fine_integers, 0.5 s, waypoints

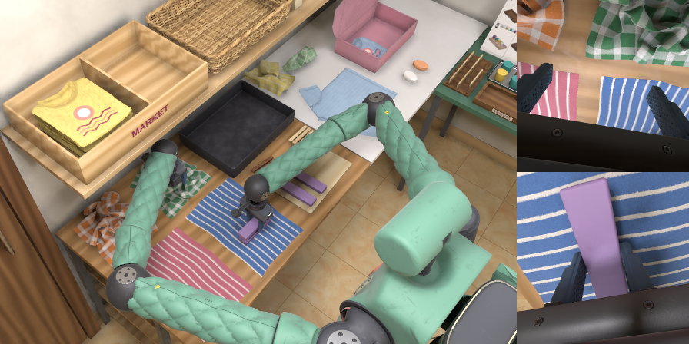R 630 -75 847, -1 0 -100, 100 4 0, 39. L 896 75 932, 0 0 -100, 0 -100 0, 110. Base. Camera -25 700 2474, 39 -46 -80, -73 -68 4
63037,-7533,84750,-21716,-22623,20,3930,89565,7507,93208,-31397,-10,27,11000,0,0,0

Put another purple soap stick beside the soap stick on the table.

63040,-7453,84192,-21713,-22623,14,3031,89554,7499,93223,-31394,-8,20,11000,-1,3,-1
